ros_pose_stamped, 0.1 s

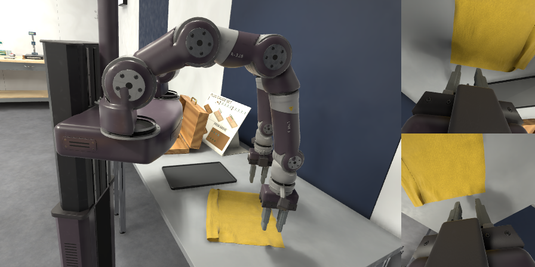R 455 -103 77, -1 0 -100, 100 0 -1, 34. L 457 164 78, 0 0 -100, -100 1 0, 34. Base. Camera 225 -722 562, -1 94 -34, 99 4 9
right_pose: {position: {x: 0.4551, y: -0.1032, z: 0.0769}, orientation: {x: -0.707, y: -0.707, z: 0.004, w: 0.001}}
right_gripper: {position: 0.0341}
left_pose: {position: {x: 0.4574, y: 0.1637, z: 0.0781}, orientation: {x: 0.705, y: -0.710, z: -0.001, w: 0.001}}
left_gripper: {position: 0.0336}
base: {forward: 0.0000, left: 0.0000, turn_left: 0.000}

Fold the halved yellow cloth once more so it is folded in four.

right_pose: {position: {x: 0.4588, y: -0.1018, z: 0.0761}, orientation: {x: -0.707, y: -0.708, z: 0.004, w: 0.001}}
left_pose: {position: {x: 0.4615, y: 0.1641, z: 0.0772}, orientation: {x: 0.705, y: -0.710, z: -0.001, w: 0.001}}
base: {forward: 0.0000, left: -0.0001, turn_left: 0.000}
